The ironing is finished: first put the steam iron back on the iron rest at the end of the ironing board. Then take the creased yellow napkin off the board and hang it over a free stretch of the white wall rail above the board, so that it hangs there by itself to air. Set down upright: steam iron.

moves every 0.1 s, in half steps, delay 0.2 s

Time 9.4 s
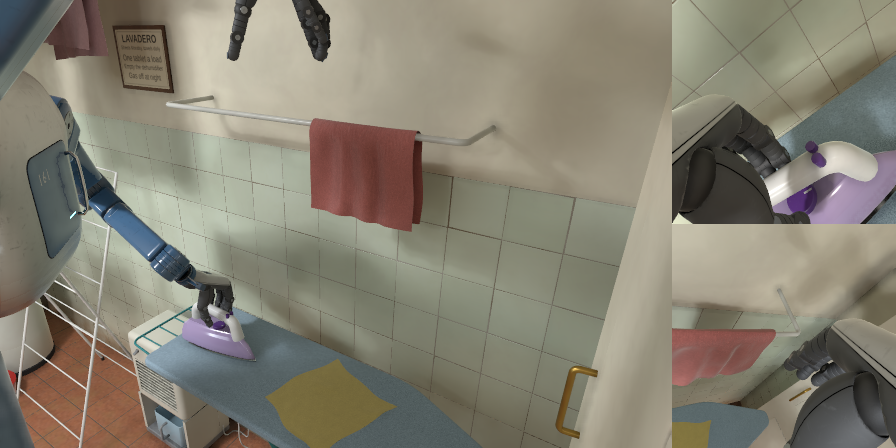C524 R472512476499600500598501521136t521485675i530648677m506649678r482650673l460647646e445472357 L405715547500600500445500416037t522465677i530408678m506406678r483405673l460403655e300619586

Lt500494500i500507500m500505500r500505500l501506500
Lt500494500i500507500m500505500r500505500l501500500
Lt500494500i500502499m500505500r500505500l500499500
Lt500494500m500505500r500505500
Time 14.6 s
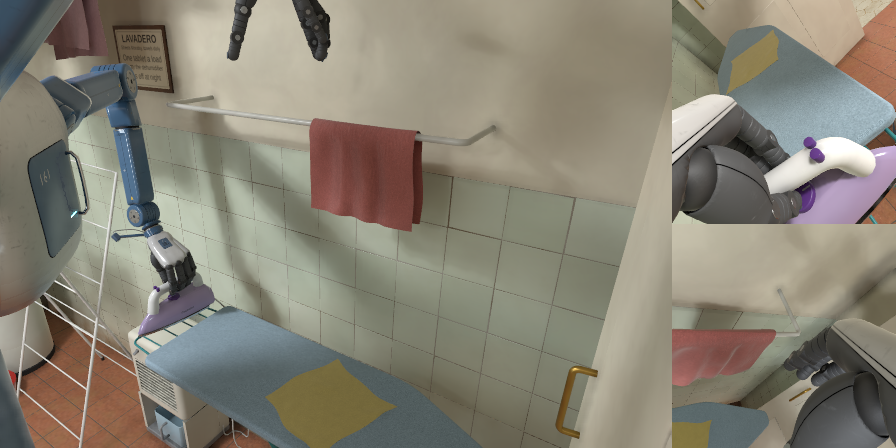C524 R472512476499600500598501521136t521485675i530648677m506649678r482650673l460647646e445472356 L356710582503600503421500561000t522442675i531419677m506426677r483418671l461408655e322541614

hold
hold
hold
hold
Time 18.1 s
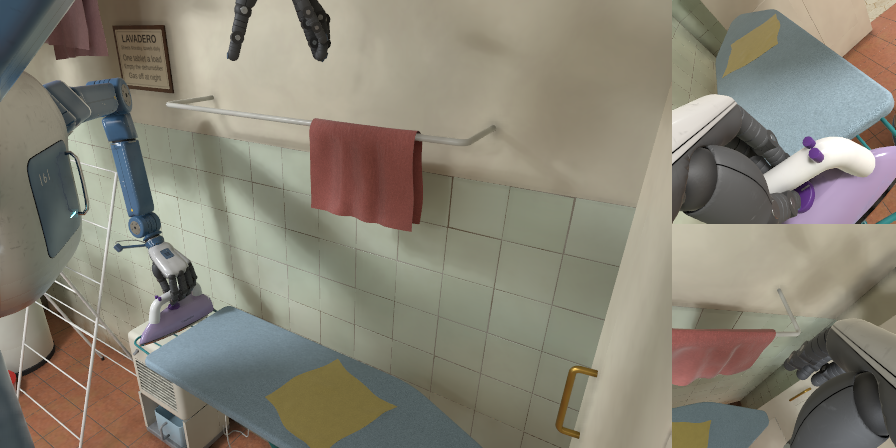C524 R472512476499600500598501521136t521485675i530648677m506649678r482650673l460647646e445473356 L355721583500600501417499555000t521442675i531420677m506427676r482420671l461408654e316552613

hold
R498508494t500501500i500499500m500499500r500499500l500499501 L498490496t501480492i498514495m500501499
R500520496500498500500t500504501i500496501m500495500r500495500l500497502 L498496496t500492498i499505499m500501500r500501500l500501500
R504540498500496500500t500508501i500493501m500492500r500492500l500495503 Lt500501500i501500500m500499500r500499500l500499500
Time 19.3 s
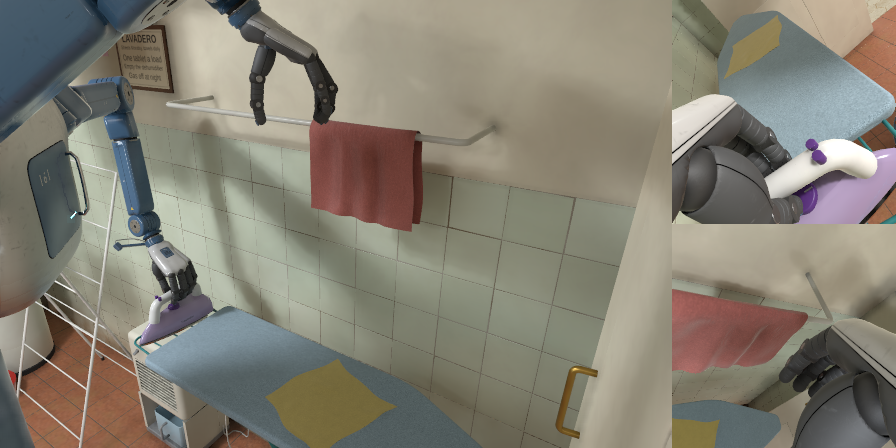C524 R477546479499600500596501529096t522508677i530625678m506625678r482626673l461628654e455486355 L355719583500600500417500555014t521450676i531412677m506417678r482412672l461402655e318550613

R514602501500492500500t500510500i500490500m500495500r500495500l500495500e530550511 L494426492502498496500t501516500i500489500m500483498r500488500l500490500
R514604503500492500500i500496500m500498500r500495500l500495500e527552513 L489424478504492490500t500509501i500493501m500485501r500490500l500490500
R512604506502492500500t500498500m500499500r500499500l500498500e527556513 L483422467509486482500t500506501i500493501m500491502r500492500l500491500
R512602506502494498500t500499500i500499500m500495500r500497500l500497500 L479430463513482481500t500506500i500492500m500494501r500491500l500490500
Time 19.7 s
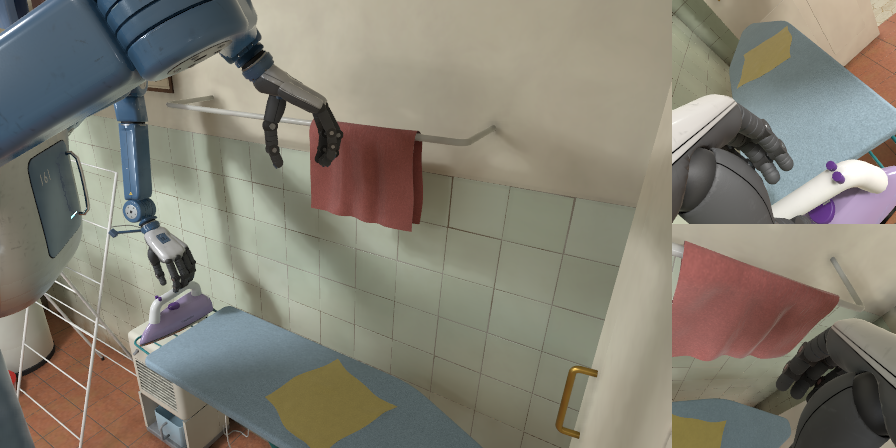C524 R482572480499600499594501535070t522522677i530611678m506615678r482614673l461617655e462499356 L355701582504600502415503552059t521473676i530393678m506394677r482395672l461386655e333533613

R514600505502494498500t500504500i500497500m500499500r500498500 L481438463513482481500i500495500r500495500l500494500
R516602505502494498500t501517498i500491499m500497499 L485450467511486482500t500503500i500499500l500498500
R518604505502492500500t500501500i500499500m500499500 L489462474509490486500i500501500l500502500
R518604505502492500500i500502500m500498500 L493476482506492490500i500502500
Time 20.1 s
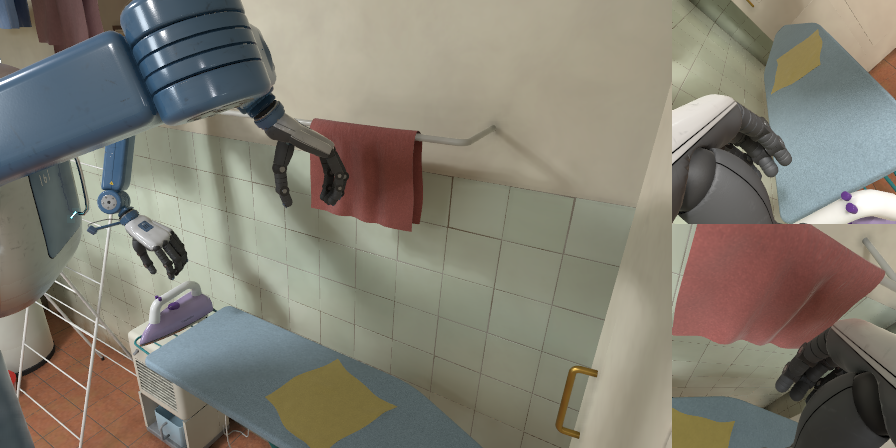C524 R485595482499600500592501540062t522527676i530608678m506612678r482611673l461614655e468512358 L352687576518598513410511542071t521479676i530386678m506388678r482387672l461377655e332527612

R518604505502494498500e517558517 L495486486504496494500l500502500
R516604505502494498500i500502500e515558521 L496494490l500502500
R516602505500494498500e515564519 Ll500503500
R516602505500494498500 Ll500503500
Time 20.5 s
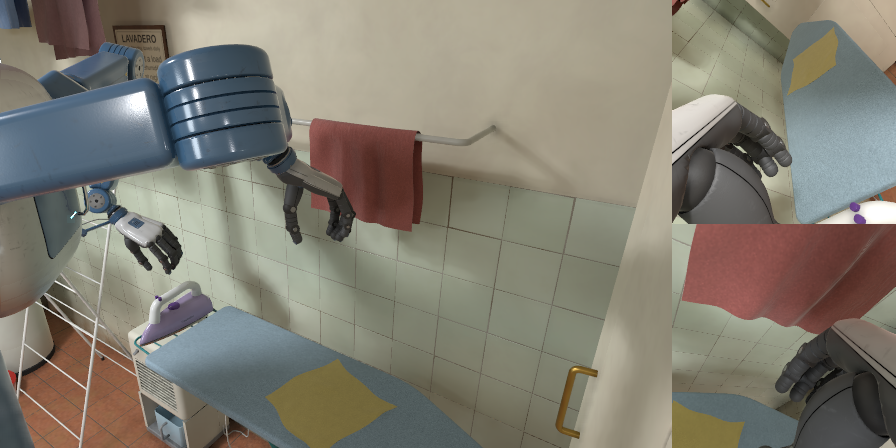C524 R488615483499600500590501544066t521523677i530609678m506610678r482611673l461614655e471522360 L351684574522596517409514539071t521479677i530387678m506388678r482387672l461380655e331527612

R516602505502494498500 Ll500503500
R518604503502494498500
R518602503502492498500
R518602505502492498500
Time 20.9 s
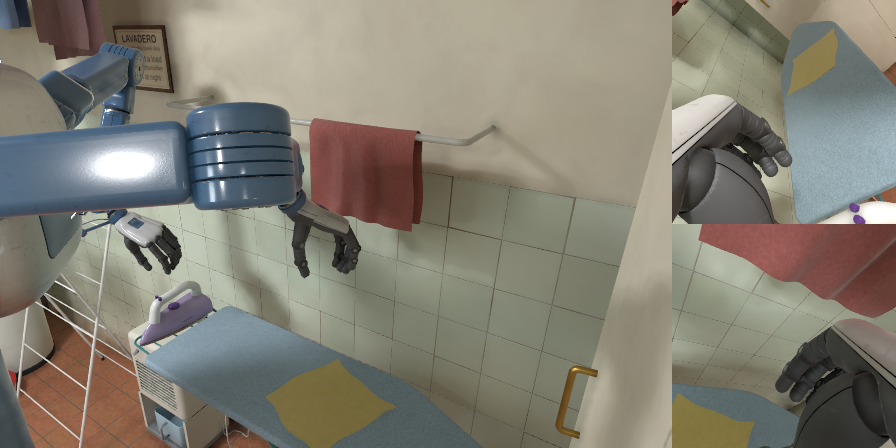C524 R492638485499600499587501549066t521523677i530610678m506610678r482611673l461614655e473536363 L351684574522596517409514539070t521479677i530388678m506388678r482387672l461384655e331527612

R516602505502494498500 L498496498
R516604505502494498500
R518602505502494498500e497572524 L498498498
R518602505502494498500e495568528
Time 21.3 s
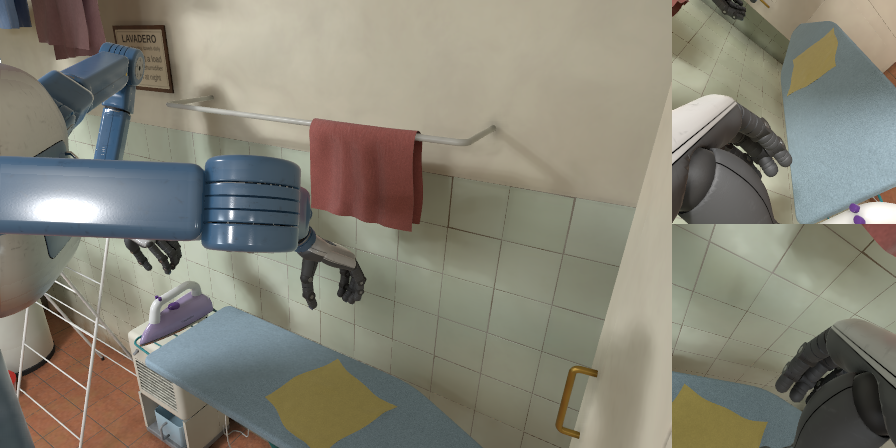C524 R495661487499600499584502554066t521523677i530610678m506610678r482611673l461614655e474551366 L351684574522596517409514539070t521479677i530388678m506388678r482387672l461384655e331527612

R518602507502494496500e493568530
R518604505502494496500
R518602505502494498500
R518594503502494498500
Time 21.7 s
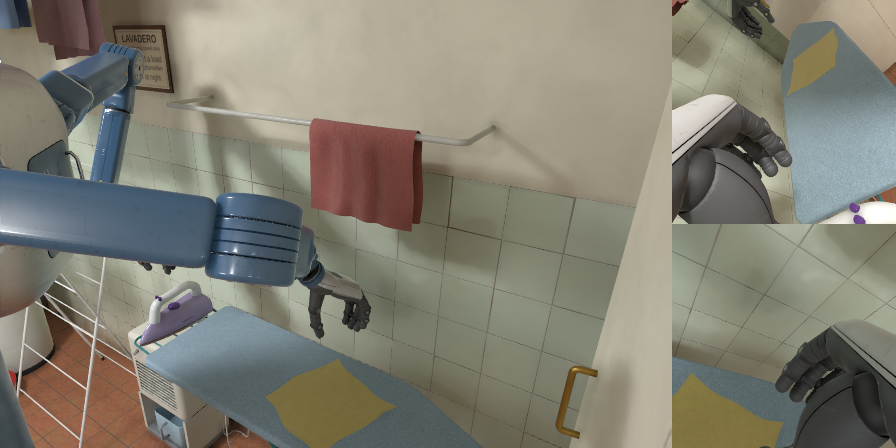C524 R499684489499600499581501559066t521523677i530610678m506610678r482611673l461614655e474565372 L351684574522596517409514539070t521479677i530388678m506388678r482387672l461384655e331527612

R516586503504494498500
R514570503504496496500e479570513
R512552502502498496500e478568505
R508534500e484548507
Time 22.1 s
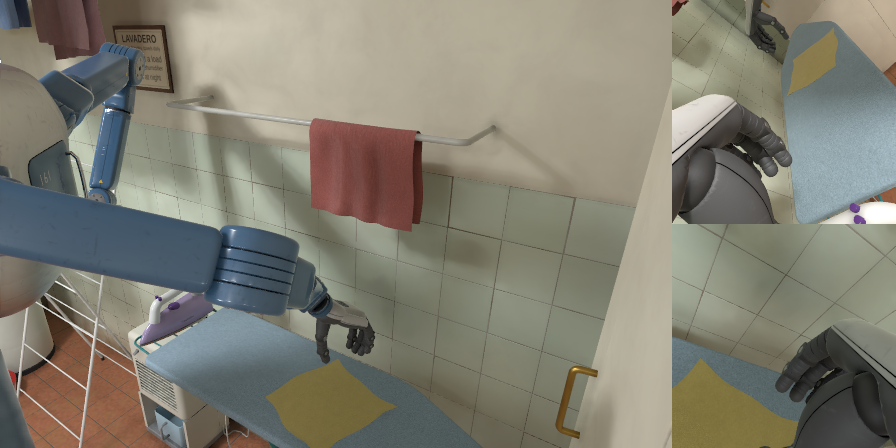C524 R502705490498600499578502563066t521523677i530610678m506610678r482611673l461614655e471579377 L351684574522596517409514539070t521479677i530388678m506388678r482387672l461384655e331527612

R504520498e490528510
hold
R500500498
hold
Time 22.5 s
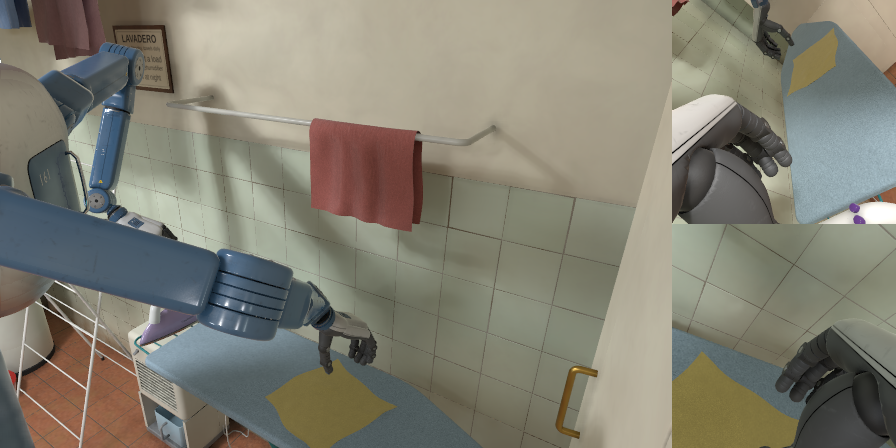C524 R504712491499600500577501564066t521523677i530610678m506610678r482611673l461614655e468588378 L351684574522596517409514539070t521479677i530388678m506388678r482387672l461384655e331527612

hold
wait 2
R498496496
R496494496500498500500
R498494496
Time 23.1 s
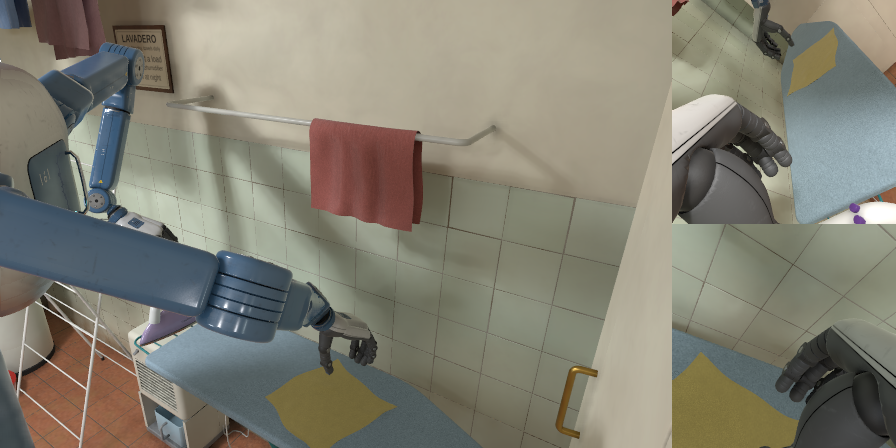C524 R504712491500600500577500563066t521523677i530610678m506610678r482611673l461614655e467589378 L351684574522596517409514539070t521479677i530388678m506388678r482387672l461384655e331527612

hold
hold
hold
R498504498
R500516500500502500500
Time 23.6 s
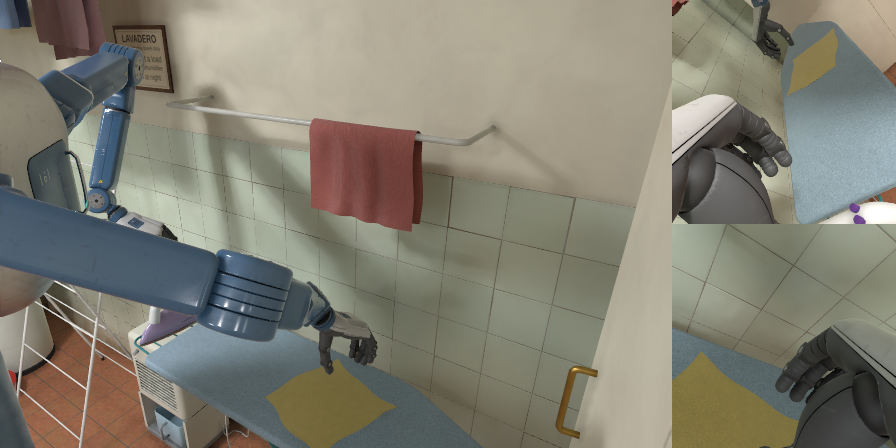C524 R504712490500600500577500564066t521523677i530610678m506610678r482611673l461614655e468588377 L351684574522596517409514539070t521479677i530388678m506388678r482387672l461384655e331527612

R506530504500504500500
R512544508500506500500
R516558509500508498500
R514570509500508498500
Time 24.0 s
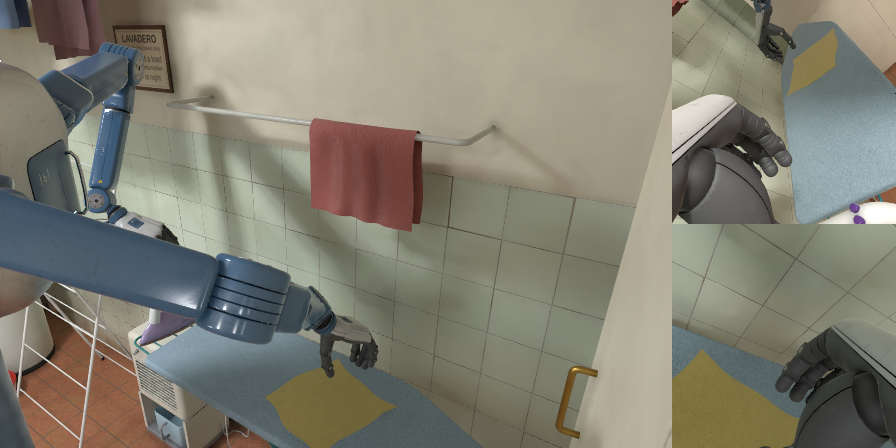C524 R505717491499600500578501563066t521523677i530610678m506610678r482611673l461614655e466591380 L351684573522596517409514539070t521479677i530388678m506388678r482387672l461384655e331527612

R512570506500508498500
R506562502
R502548500
R500536496
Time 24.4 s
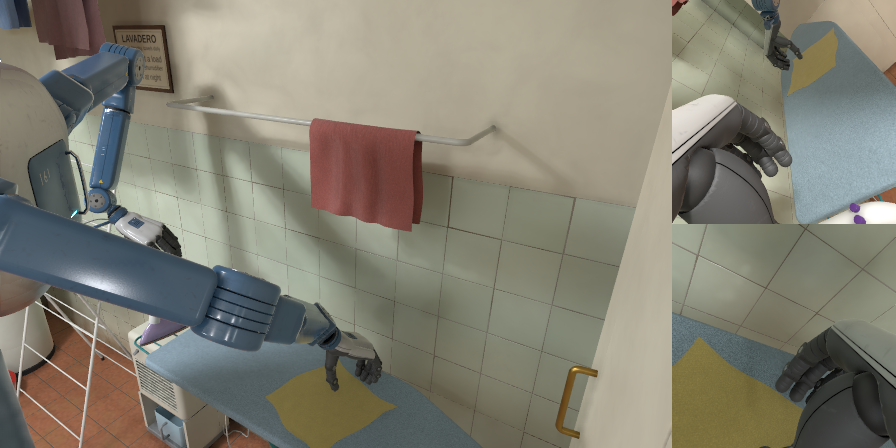C524 R508734494499600499581502558066t521523677i530610678m506610678r482611673l461614655e459603390 L352684574522596517409514539070t521479677i530388678m506388678r482387672l461384655e331527612

R498522498
R498512496
R498506496
R496506496
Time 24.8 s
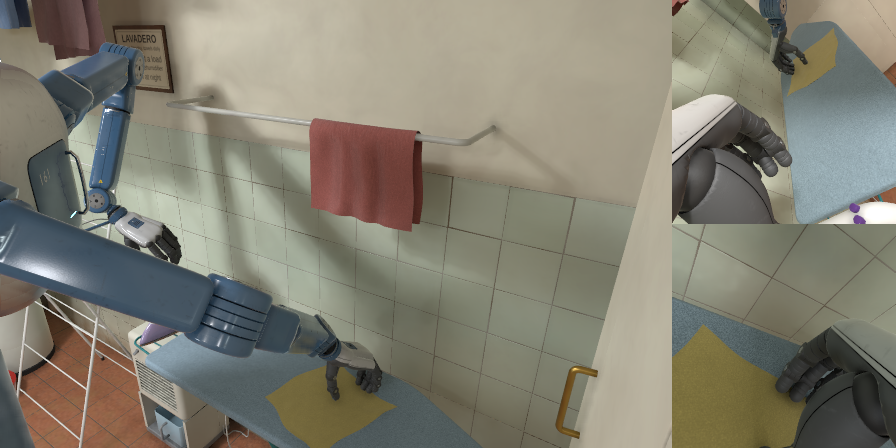C524 R509739494499600499581501558066t521523677i530609678m506610678r482611673l461614655e457607393 L351684573522596517409514539070t521479677i530388678m506388678r482387672l461384655e331527612

hold
hold
Ri500502500
Rt500501500
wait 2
Ri501503500
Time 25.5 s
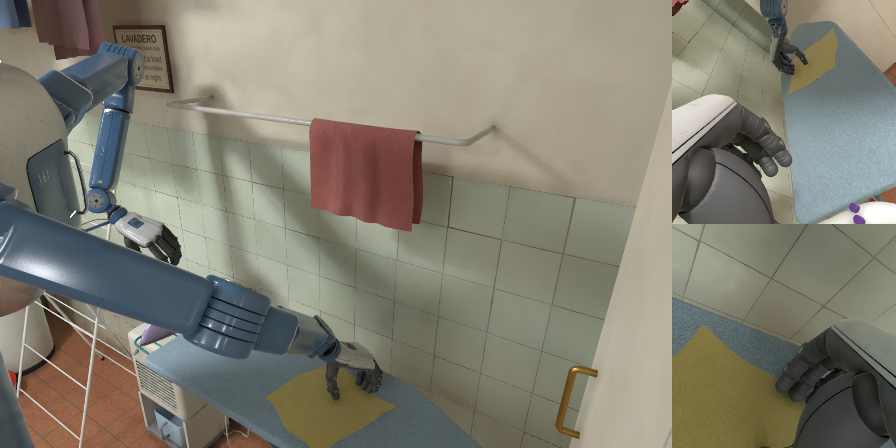C524 R509739494500600500581500558066t521523677i530609677m506610678r482611673l461614655e456608393 L351684574522596517409514539070t521479677i530388678m506388678r482387672l461384655e331527612

Ri501503501
hold
Rm500501501
hold
Rt500503500i500498500m500497500r500497500l500497500
R496506496500500500500t500507500i500494500m500494500r500493500l500493500
Rt500510500i500490500m500491500r500490500l500490500
Rt500501500i500488500m500489500r500490500l500490500
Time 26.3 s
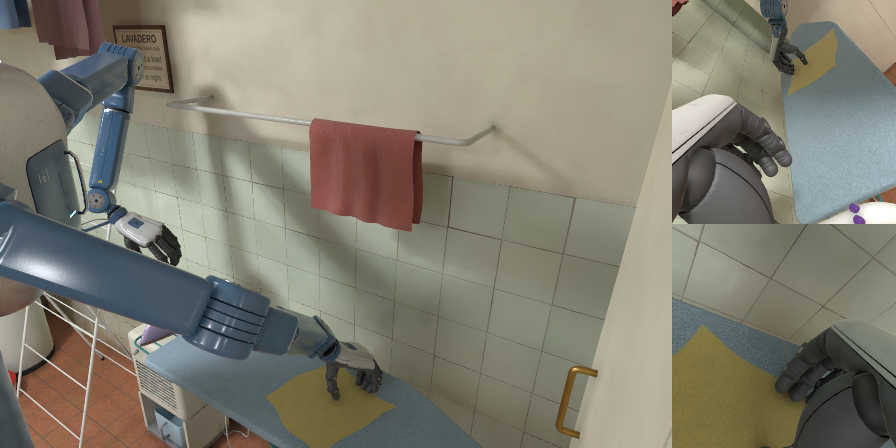C524 R509739494500600500581500558065t521523677i530609678m506610678r482611673l461613655e456608393 L351684573522596517409514539070t521479677i530388678m506388678r482387672l461384655e331527612

Rt500498500i500487500m500489500r500490500l500490500
Ri500499500m500489500r500490500l500490500
R492506494t501507499i500495498m500499499r500495500l500495500
Rt502523496i499488497m500498498r500497500l500497500
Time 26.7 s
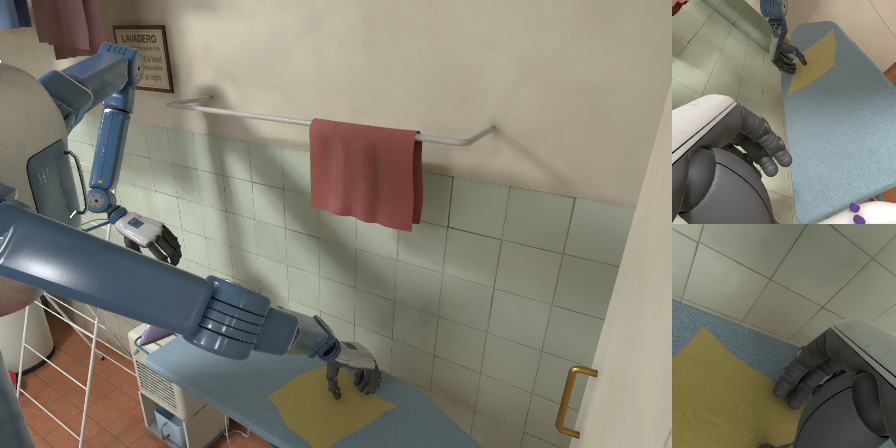C524 R509739494501600500581499558052t521525677i530600679m506597678r482598673l461600655e456608393 L351684574522596517409514539070t521479677i530388678m506388678r482387672l461384655e331527612

Rt503535492i499480495m500496497
Rt503535491i499482496m500492498r500498500
Rt502522493i500486496m500492498r500496500l500496500
R498500496t501511497i500491498m500492499r500494500l500494500
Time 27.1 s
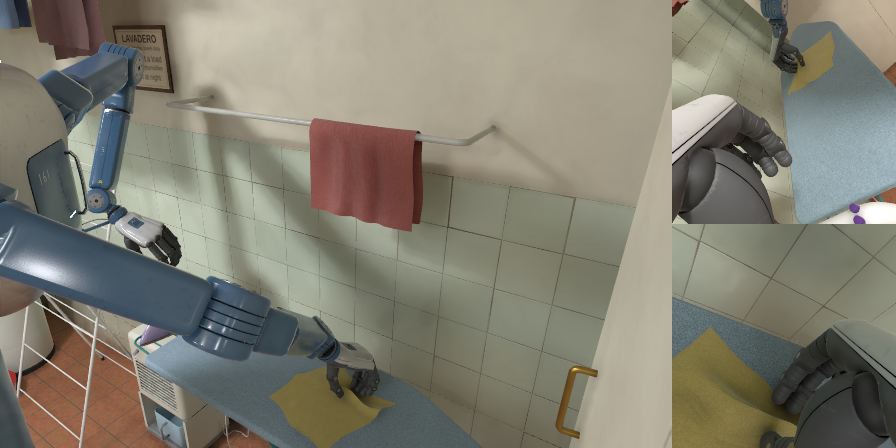C524 R509740494500600500581500558023t523546673i529588676m506591676r482592673l461594655e456609392 L351684573522596517409514539070t521479677i530388678m506388678r482387672l461384655e331527612

R498502496t501510497i500490498m500493499r500494500l500493500
Ri499490498m500494500r500494500l500494500
R498504496t500508498i500491498r500495500l500495500
Rt500505500i500492499m500496500r500495500l500496500
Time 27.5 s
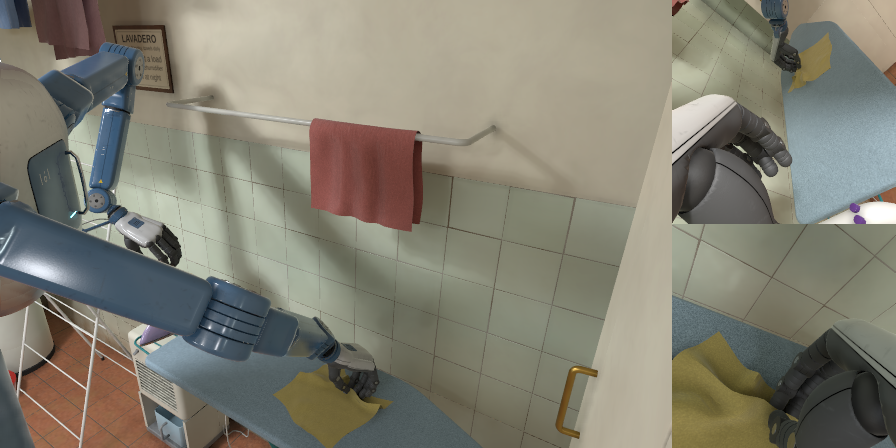C524 R509740494500600500581500558000t523560670i529580675m506583675r482586673l461588655e456609392 L351684574522596517409514539070t521479677i530388678m506388678r482387672l461384655e331527612

Rt499500502i500495500m500497500r500496500l500496500
R496506496t499496502i500497500r500496500l500497500
Rt499495502i500498500m500498500r500496500l500497500
Rt499494503i500500501m500499501l500497500
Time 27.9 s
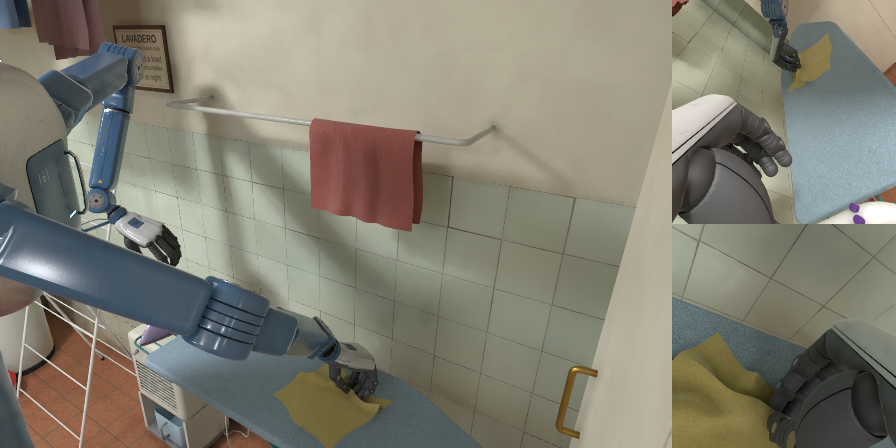C524 R509740494501600500581499558000t523558672i530578676m506581676r482579673l461582655e456609393 L351684574522596517409514539070t521479677i530388678m506388678r482387672l461384655e331527612

Rt499494502i500501501
Rt500496502r500499500l500498500
Rt500502500i500498500m500497500r500498500l500498500
Rt501514496i499492498m500494499
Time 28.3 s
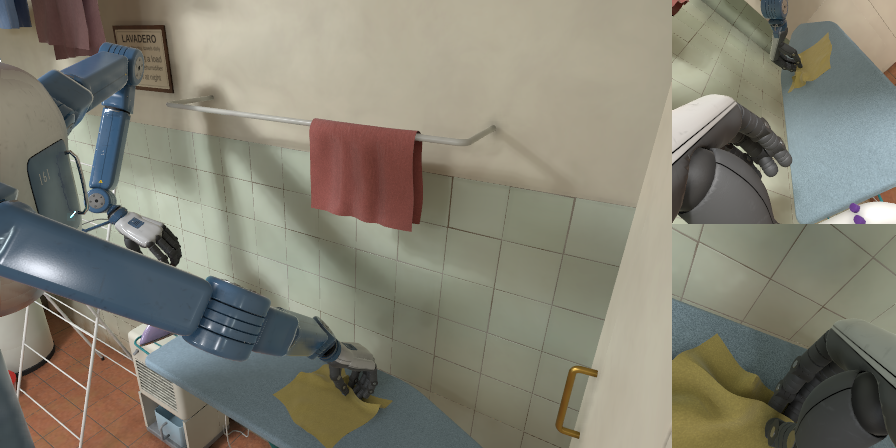C524 R509740494501600500581499558004t522553675i530577677m506579677r482575673l460578655e456609393 L351684574522596517409514539070t521479677i530388678m506388678r482387672l461384655e331527612

R494506496t503526490i499485495m500491497
Rt503528488i499483493m501491496r500498500l501498500
R494506494t503529488i499483493m501491496r500497500
Rm501490496l500498500
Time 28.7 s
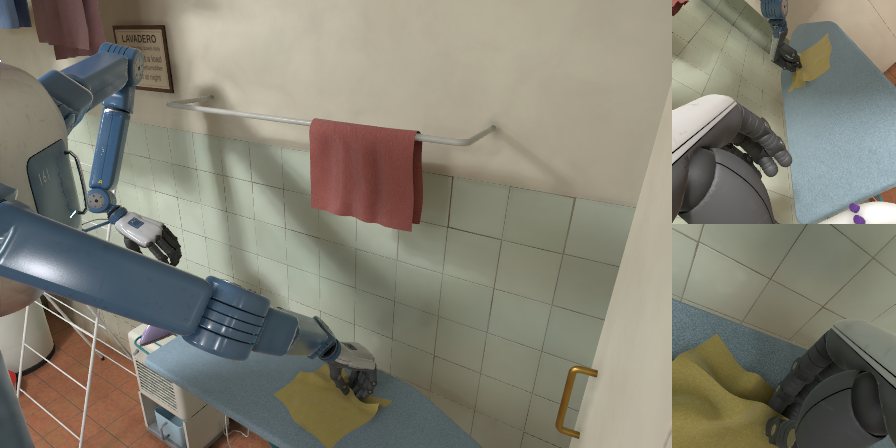C524 R509739494501600500581499558000t522555675i529575677m505576677r482574673l460576655e456609393 L351684574522596517409514539070t521479677i530388678m506388678r482387672l461384655e331527612

Ri499482493l500498500
Rt504529488m500489496r500499500
hold
R494504496t503531487i498482492l500499500
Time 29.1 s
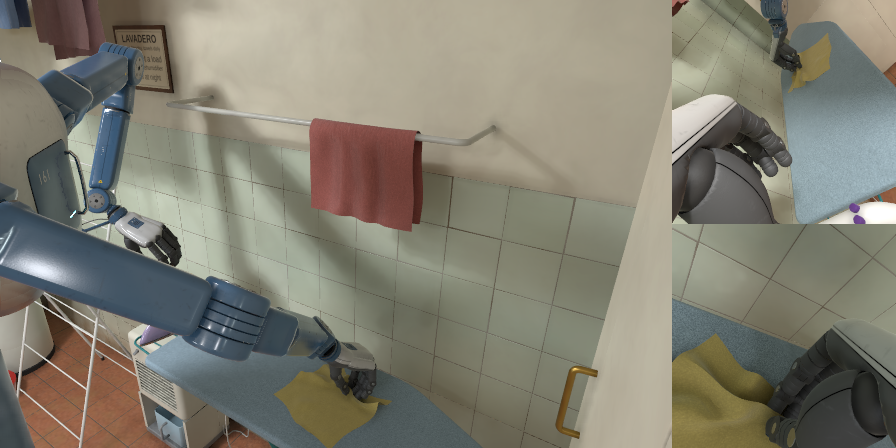C524 R509739494501600500581499558000t522555675i530574677m505575678r482571673l461573655e456609392 L351684573522596517409514539070t521479677i530388678m506388678r482387672l461384655e331527612

Ri498481493m501489495
hold
hold
R492506496t503533486m501489495
Ri497482492
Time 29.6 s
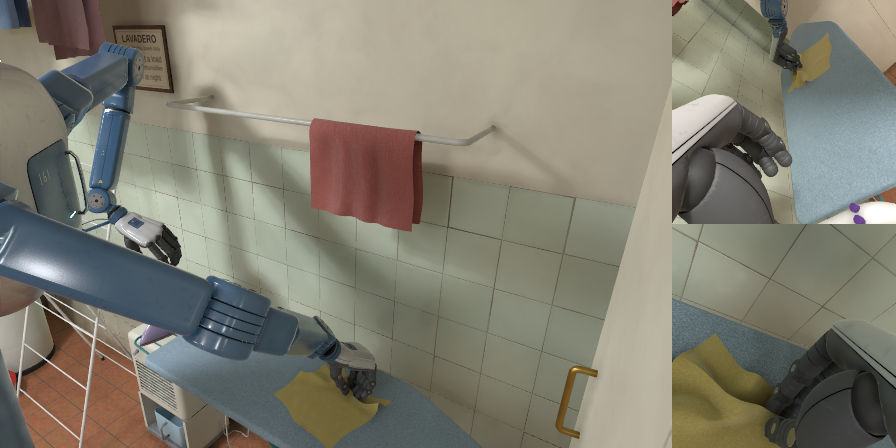C524 R509739494501600500581499558000t522554675i531573678m505575678r482570673l461573655e456608392 L351684574522596517409514539070t521479677i530388678m506388678r482387672l461384655e331527612

hold
R492502496i497481492m501488495
R492492496
R488472498
R486446501t504534486i500480492
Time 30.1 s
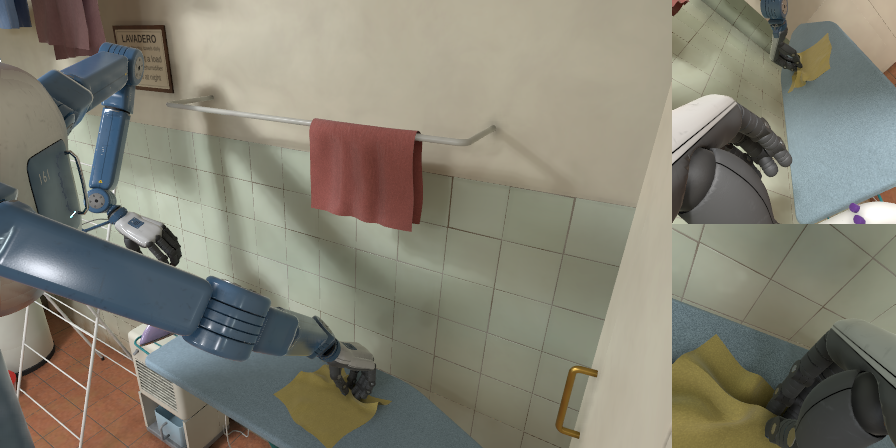C524 R509739494501600500581499558000t521554675i529573678m505574678r482570673l461573655e456608392 L351684574522596517409514539070t521479677i530388678m506388678r482387672l461384655e331527612

R480426503
R476414505500500502500
R472408507t504535486m502488495
R470404509498498504500
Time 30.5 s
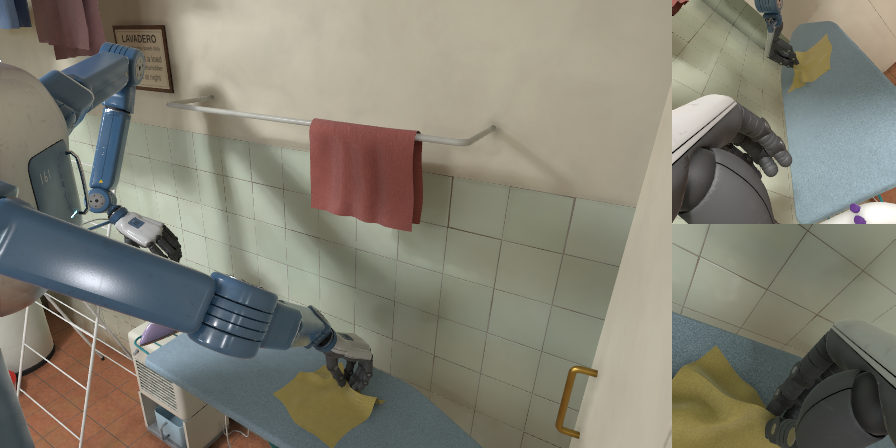C524 R505727495501600500582499558000t521553676i529573678m505574678r482570673l461573655e462600385 L352684574522596517409514539070t521479677i530388678m506388678r482387672l461384655e331527612

R466402511498496504500i498480491
R463402513t504536485i498479491
R457402514500494502500m500487494
R451400516500492502500
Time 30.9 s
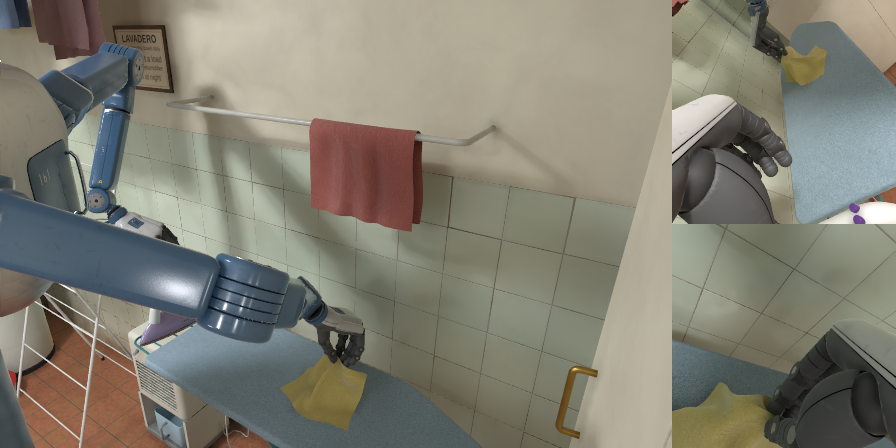C524 R500710497501600500581499559000t522554676i529573678m507574679r482570673l461573655e466591382 L351684574522596517409514539070t521479677i530388678m506388678r482387672l461384655e331527612

R449400514498492502500i502478491
R447402516498492504500
R445402518498492504500
R445400518498492502500t503537484m501487493
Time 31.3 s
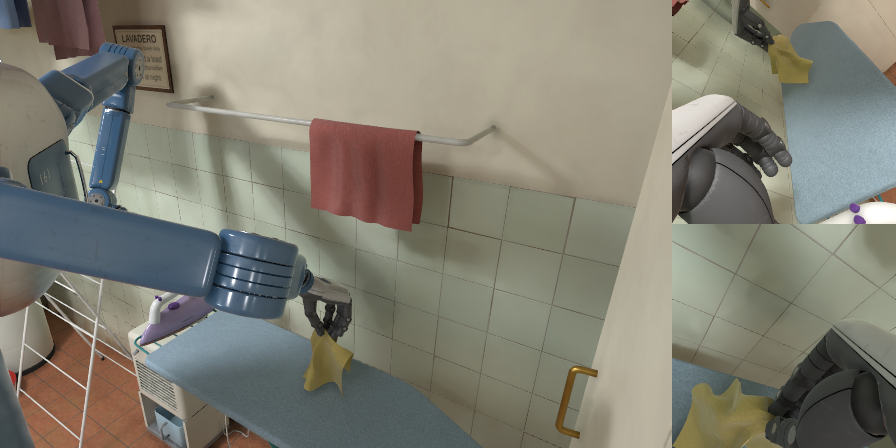C524 R491689500501600501578499562000t521553676i528573679m505573679r482570673l461573655e471579379 L351684574522596517409514539070t521479677i530388678m506388678r482387672l461384655e331527612

R445400518498492502500
R445402518498492502500
R445400518500492502500
R445400518500492502500
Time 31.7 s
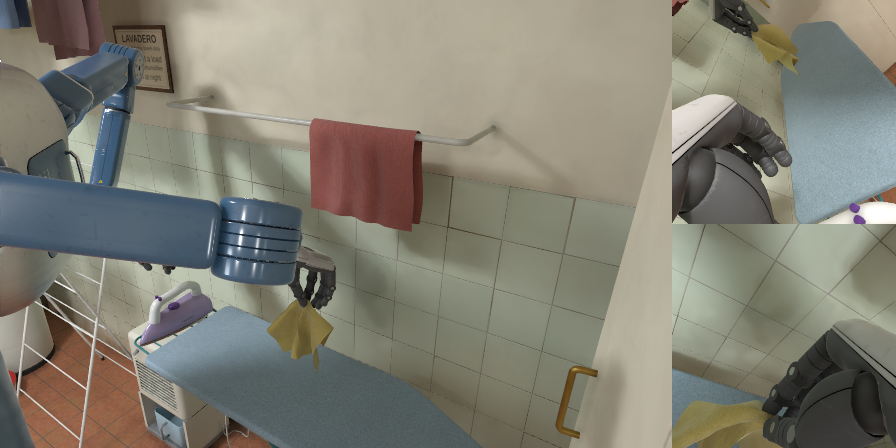C524 R480668505500600500575500566000t523553677i534572678m505573679r482570673l461573655e473566379 L351684574522596517409514539070t521479677i530388678m506388678r482387672l461384655e331527612

R447400516498492502500e503430522
R447398518498492502500
R449398518498494502500
R451398520500494502500
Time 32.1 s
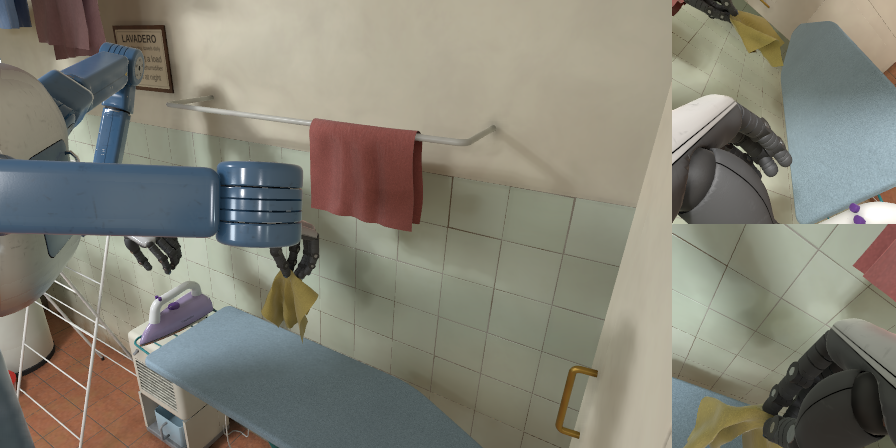C524 R469648509500600500571500570000t523553677i534572678m505573679r482570673l461573655e474553382 L351684574522596517409514539070t521479677i530388678m506388678r482387672l461384655e331527612

R453398520500492502500
R455396520498494500500
R455394520498494500500
R457394520500494502500
